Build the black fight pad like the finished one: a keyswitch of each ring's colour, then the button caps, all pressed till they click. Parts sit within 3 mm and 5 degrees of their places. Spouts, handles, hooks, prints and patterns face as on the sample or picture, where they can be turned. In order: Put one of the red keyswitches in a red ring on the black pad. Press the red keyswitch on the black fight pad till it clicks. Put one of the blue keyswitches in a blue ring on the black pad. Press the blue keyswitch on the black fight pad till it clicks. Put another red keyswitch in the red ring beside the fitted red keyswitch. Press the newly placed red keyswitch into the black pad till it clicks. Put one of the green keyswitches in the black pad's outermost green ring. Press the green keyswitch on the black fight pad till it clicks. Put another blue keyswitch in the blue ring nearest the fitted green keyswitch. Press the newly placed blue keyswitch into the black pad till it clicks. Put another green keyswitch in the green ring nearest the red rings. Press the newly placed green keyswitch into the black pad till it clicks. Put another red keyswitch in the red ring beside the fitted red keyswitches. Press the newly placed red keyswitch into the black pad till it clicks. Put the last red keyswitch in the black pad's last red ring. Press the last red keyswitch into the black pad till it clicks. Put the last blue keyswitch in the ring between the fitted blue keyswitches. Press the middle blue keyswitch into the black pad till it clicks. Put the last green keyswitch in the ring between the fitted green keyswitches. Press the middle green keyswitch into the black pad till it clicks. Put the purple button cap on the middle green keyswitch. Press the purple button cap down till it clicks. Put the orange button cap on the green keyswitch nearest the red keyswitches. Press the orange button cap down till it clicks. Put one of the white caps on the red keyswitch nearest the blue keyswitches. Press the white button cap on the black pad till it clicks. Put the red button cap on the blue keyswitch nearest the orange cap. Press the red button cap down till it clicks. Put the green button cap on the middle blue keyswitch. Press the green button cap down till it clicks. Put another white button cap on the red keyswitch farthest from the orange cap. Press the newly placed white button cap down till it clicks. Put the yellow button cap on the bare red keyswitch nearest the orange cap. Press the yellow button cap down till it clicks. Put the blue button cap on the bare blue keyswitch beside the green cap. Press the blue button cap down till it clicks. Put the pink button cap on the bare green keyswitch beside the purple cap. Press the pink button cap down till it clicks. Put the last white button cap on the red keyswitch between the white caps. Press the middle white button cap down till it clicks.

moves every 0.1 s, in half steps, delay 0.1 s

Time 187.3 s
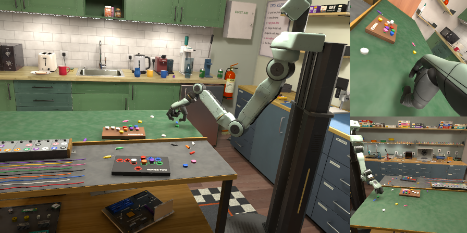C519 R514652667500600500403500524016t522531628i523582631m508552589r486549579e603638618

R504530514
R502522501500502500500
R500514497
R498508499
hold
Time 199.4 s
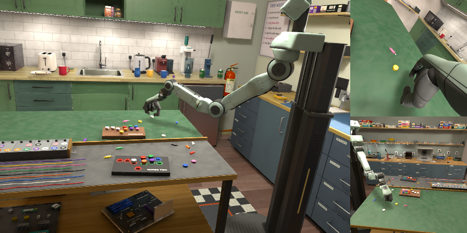C519 R471649687500600500416500554018t522530629i523582631m508552589r486548580e571612632

R495504600500504500500
R494512583500504500500
R497524561502504501500
R498530533
R498528511
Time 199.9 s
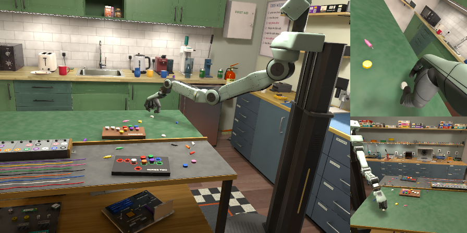C519 R470653707500600499417501556018t522531629i523582631m508552589r486548580e567599643

R497522500
R498514499
R498508499
R498506499
hold
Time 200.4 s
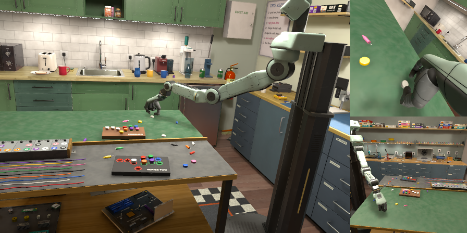C519 R470657707500600500417500556018t522531629i523582631m508552589r486548580e567599643

hold
hold
R500516500
R500530500t500499500i500498500
R500530500t500503500i501495500
R500520500i501495500
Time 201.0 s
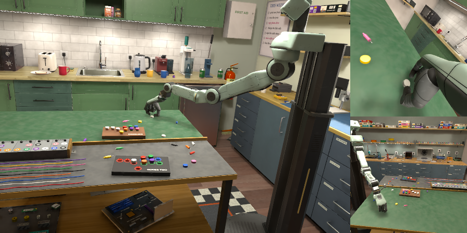C519 R470661707500600500417500556017t522530629i523581631m508552589r486548580e567599643

R500512500t500504500i501495500
Rt500503500i500495500
Rt500503499i500495500
R498506499t500499499i500499500
Rt500501499i500498499m500500499r500500498
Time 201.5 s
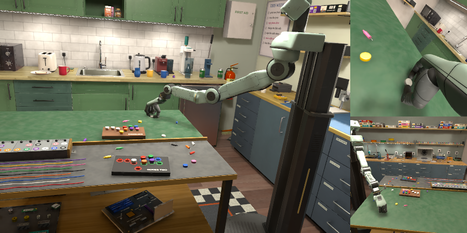C519 R470662707499600500417499556010t522534629i524574631m508552589r486548580e567598643

Rt501504498i501497498m500500496r500500496
hold
Rt501504499i501495499m500500496r500500496
R500500500t500503499m500500496r500500497
R500486500m500500496r500500497
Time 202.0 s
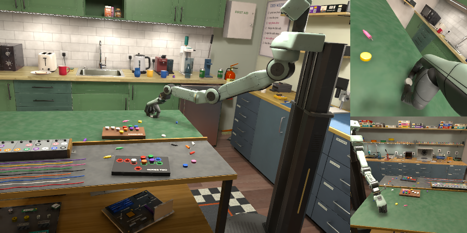C519 R470662707499600500417499556009t523535628i524574630m508553584r486549575e567599643

R498468496m500500496r500501497
R497446476500494500500
R494436452501490498500m500500496r500501497
R491456426501488498500
R486482403498484499500m500501497r500501497
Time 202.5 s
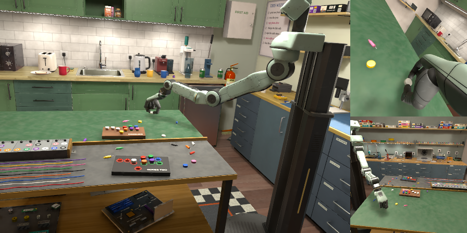C519 R469650700499600501415499553009t523536629i524574631m508553578r486550570e568605638

R486500392498482499500
R486502392498484499500
R487504393498484499500r500501499
R487502393498484499500
R486502392498484499500
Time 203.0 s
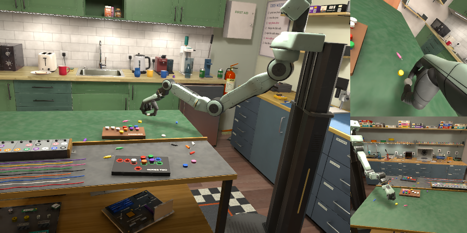C519 R465649671500600501408499539009t523536629i524574631m508554576r486551568e570615625

R486504392498484499500
R487504393498482499500
R486502395499482502500
R486502395499484502500
R487504393498484499500
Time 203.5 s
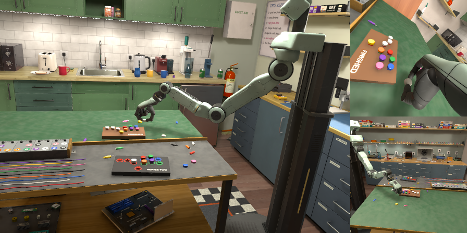C519 R461649642499600500403499524009t523536629i524574631m508554576r486551567e570620612

R486502395498484499500
R487502393500484500500
R487502393500484500500
R487502396498484499500
R486502395498484499500
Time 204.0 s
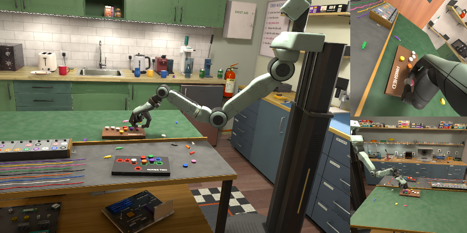C519 R458649612500600501400500509009t523536629i524574631m508554576r486551567e568621601

R486502395499484502500
R487502393499484502500
R487502393500484500500
R487502393500484500500
R486502395499484502500
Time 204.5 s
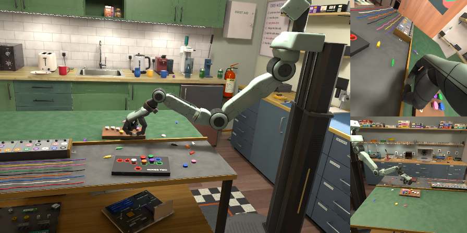C519 R454649583500600501400500494009t523536629i524574631m508554576r486551567e565618589

R486502395497484500500t499503499i501494497
R487502393497484500500
R487500393499484502500
R487502393500484500500
R486500397500484500500
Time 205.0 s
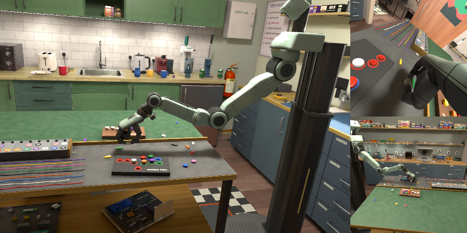C519 R450649554500600500402500479009t522536629i524574630m508554576r486551567e560612577

R488502402499484502500
R490502414499486502500
R491502428499490502500
R494508452499494502500
R497514473499496502500
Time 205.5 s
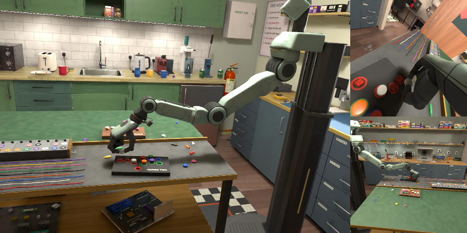C519 R447649530500600500406500467009t522536629i524574630m508554576r486551567e556603568

R498516490
R498512499
R500510500
R500508500
R500506500
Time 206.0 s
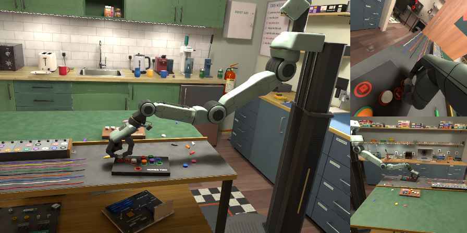C519 R447652528500600500406500466009t522536629i524574630m508554576r486551567e556603567

hold
hold
hold
R499504502
R496506502
R496506502
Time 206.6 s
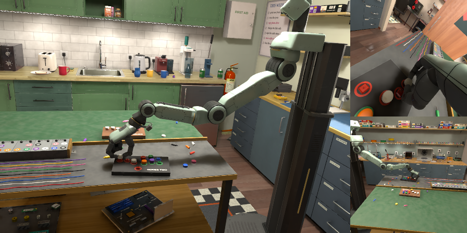C519 R447653528500600500406500466009t522536629i524574630m508554576r486551567e556602567

R499504502
R500506500
R500508500
R500508500
R500506500
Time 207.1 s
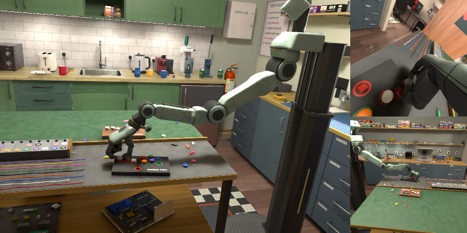C519 R446654528500600500406500466009t522536629i524574630m508554576r486551567e556602567

hold
R500504500
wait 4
Rt500501500i500497499
Rt500499500i500499500
Ri500501500
hold
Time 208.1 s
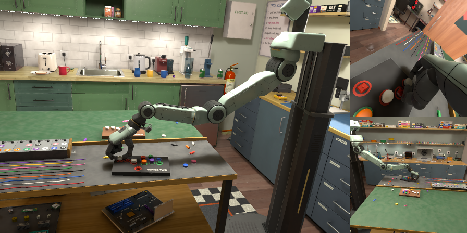C519 R446654528500600500406500466011t522534629i524574631m508554576r486551567e556602567

Rt500499500i500501500
Rt500498500i500501500
Rt500494502i499505500m500500501r500500501
Rt500495500i499508500m500499506r500498506
Rt500498499i499505500m500500507r500497508
Rt501501499m500500507r500498508
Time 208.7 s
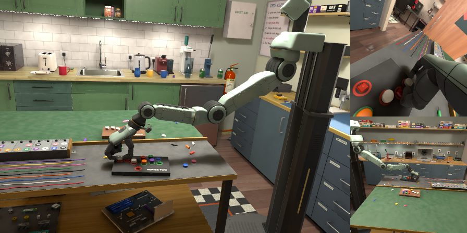C519 R446655528500600500406500466020t522529629i523582630m508553581r486549573e556602567

R500492500m499500507r500499506
R502476501499500504500t500501500m499499506
R491474495498500509500r500500502
R472490486496500510500r500500501
R466504484
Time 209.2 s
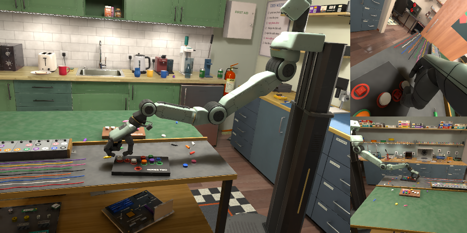C519 R444650527494600498406494466018t522530629i523582630m507552589r486548579e556602567

R481514491
R496520499499500502500
R504528501
R506542502t500500501
R504554501
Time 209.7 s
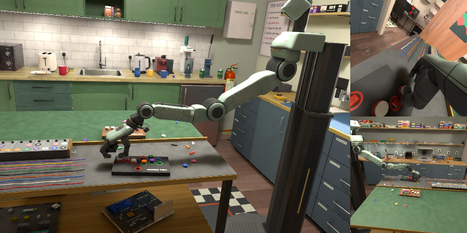C519 R442652526493600497406492466015t522533626i523582630m507552589r486548579e554599566

R503558503
Rt501497505
Rt501496507
R499554502t501495508
Rt501494508
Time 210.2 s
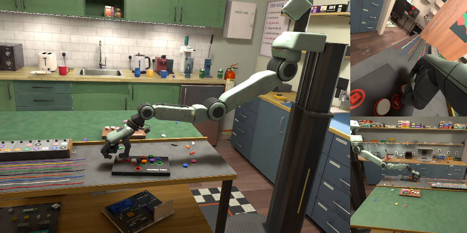C519 R442653526493600498406493466014t522534624i523582630m507552589r486548579e554599566

R497536500t501493508
R496502499t501492509
R495486517500502500500t501492508
R500486548499506502500t501493505
R507490580499510502500
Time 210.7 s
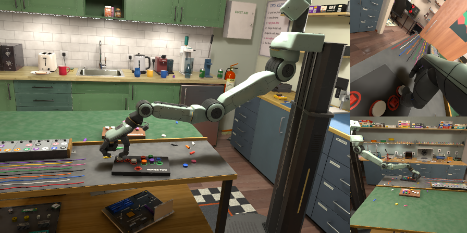C519 R441650530494600498406494468021t523527633i523582630m507552589r486548579e555602569

R509496599500514500500t499502497
R506502603501516498500t499505495
R504506602501516498500
R507504602501514498500
R510502604500514497500
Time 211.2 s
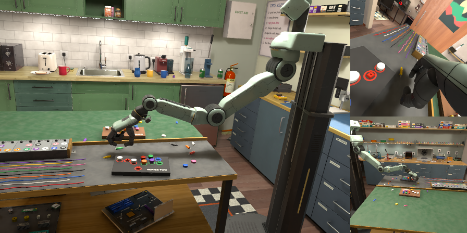C519 R443650558494600499402494481018t522530629i523582630m507552589r486548579e559611581

R507500604500516497500
R506502603501516498500
R506504603501514498500
R506504603501514498500
R507502604501516498500
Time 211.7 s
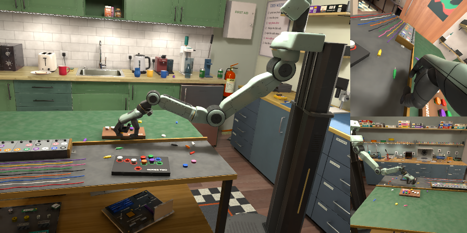C519 R445649587495600499400495495017t522531629i523582630m507552589r486548579e562615592

R507502604501516498500
R506502603500516497500
R507502602500516497500
R506502603501514498500
R507502604501514498500
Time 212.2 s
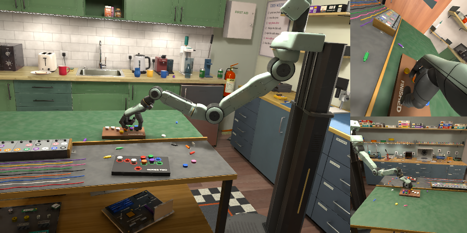C519 R448649615497600500401497510017t522531629i523582630m507552589r486548579e562614604

R507502604501516498500
R508502603501516498500
R507502602501516498500
R506502603501516498500
R506502603500514500500
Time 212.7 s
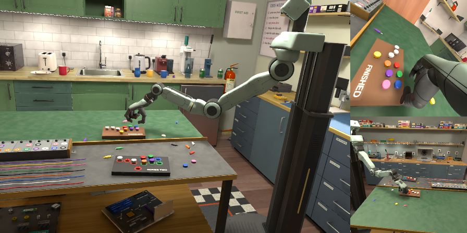C519 R450649644499600500403499525017t522531629i523582630m507552589r486548579e561610615

R506502603500514500500
R507502602501516498500
R507502599501516498500
R506508587500514500500
R505518568500510500500
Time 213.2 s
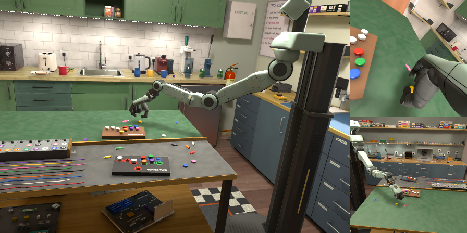C519 R452650671500600500407500538017t522531629i523582630m507552589r486548579e559601628

R504528544500508500500
R501530520
R499526504503502500500
R499518502
R500510500
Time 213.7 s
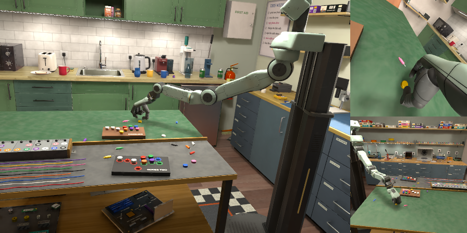C519 R452656677500600500409500541017t522531629i523582630m507552589r486548579e558597631

R500506500
hold
hold
hold
R500516500
R500530500i500498500
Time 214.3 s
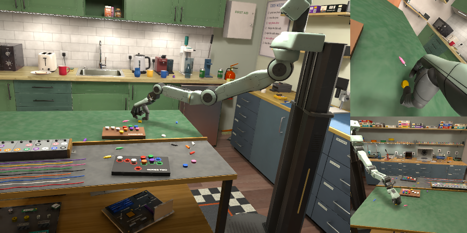C519 R452657677500600500409500541017t522531629i523582630m507552589r486548579e558598631

R500530500t500503500i501495500
R497520500t500503500
R497512500t500504500i501495500
R500506500i500495500
Rt500503500
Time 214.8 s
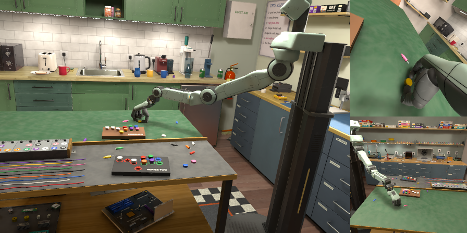C519 R452662677500600500409500541011t522534629i524576630m507552589r486548579e558597631

Rt500499499i500499500
Rt500501498i500498499m500500498r500500498
Rt501503498i501497498m501500496r500500496
hold
Rt500504499i500496499m500500496r500500496
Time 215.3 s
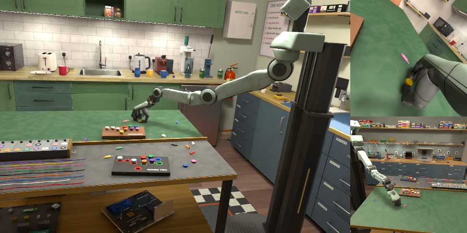C519 R452662677500600500409500541009t523535628i524575629m508552586r486548576e558597631

R500502500m500500496r500500497
R500486500m500500496r500500497
R500468497500498500500i501495499m500500496r500501497
R500448479500494500500
R504440456500490500500m500500496r500501497
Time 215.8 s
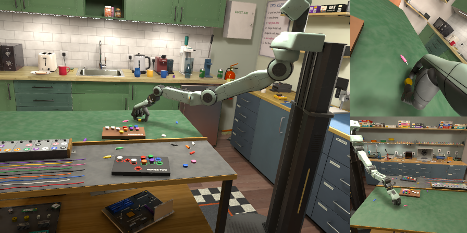C519 R452657676500600500409500540008t522536628i524575630m508552580r486549571e559599630

R507454429500486500500
R509480407498484499500m500501498r500501498
R511496396498484499500
R511502393498482499500m500502499r500502499
R511504393498482499500
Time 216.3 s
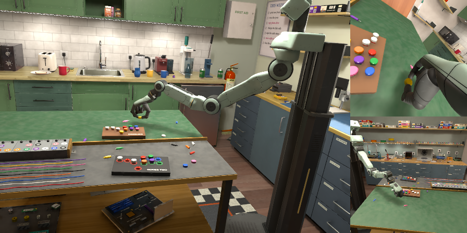C519 R454649654500600500404499528009t522536628i524575631m508553576r486550568e564612618

R511504393500482500500
R511502393500482500500
R510502394498482499500
R510502394498482499500
R513504394498482499500
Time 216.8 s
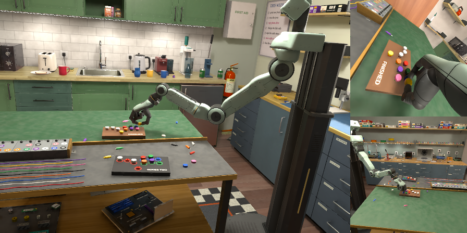C519 R457649625499600501401499511009t522536628i524575631m508554576r486552568e569620606

R511502396498482499500
R511502396498484499500
R511502396498484499500
R511504396498482499500
R511502396500482500500
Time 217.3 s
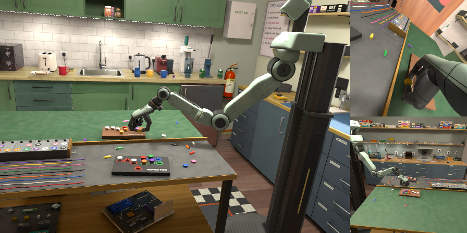C519 R461649596500600500400500495009t522536628i524575631m508554576r486552568e571623595

R511502396500482500500
R513502394498482499500
R511502396497484500500
R511502396499484502500
R511502396500482500500
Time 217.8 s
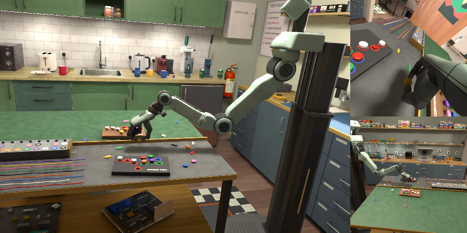C519 R464649567500600500402500479009t522536628i524575631m508554576r486552568e572624584

R511502396498482499500
R511502396498484499500
R511502396500484500500
R511502396499482502500
R512502399497482500500
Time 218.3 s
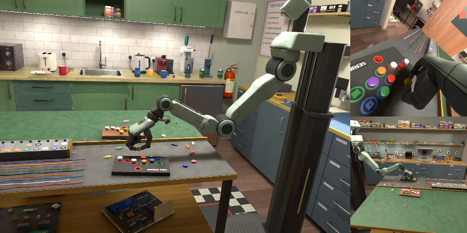C519 R467649538500600501407500463009t522536628i524575631m508554576r486552568e571622573

R512502401498484499500
R510502413500486500500
R507502429499488502500
R505506451499492502500
R505514473t501502499i501495497
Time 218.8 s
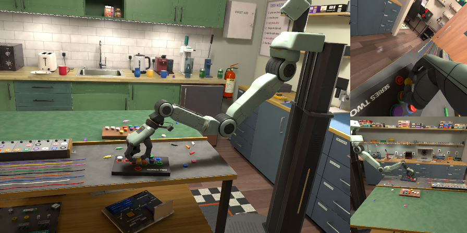C519 R469649514500600500413500451009t522536628i524575631m508554576r486552568e570617564

R501518490499498502500
R500514497
R500510500
R500508500
hold
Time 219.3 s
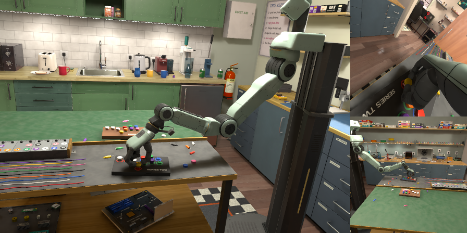C519 R470652512499600500414500450009t523536628i524574630m508554576r486552568e571618563

R500504500
hold
hold
R499504502
R497506503
R497506500
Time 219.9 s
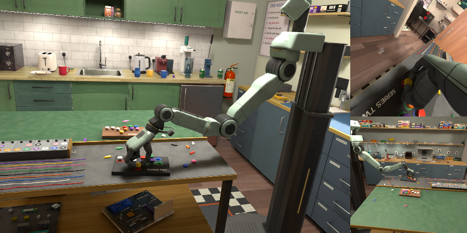C519 R469653512499600500414500450009t523536628i524574630m508554576r486552568e571618564

R498506499
R500506500
R502506501
R500508500
R500508500
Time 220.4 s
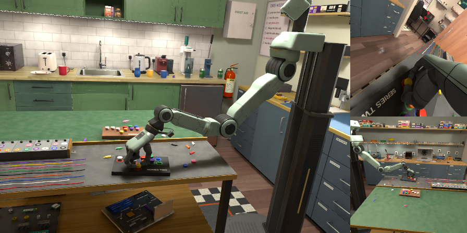C519 R469654512499600500414500450009t523536628i524574630m508554576r486552568e571618564

hold
hold
Rt500501500i500497499
Rt500499500i500499500
Ri500501500
hold
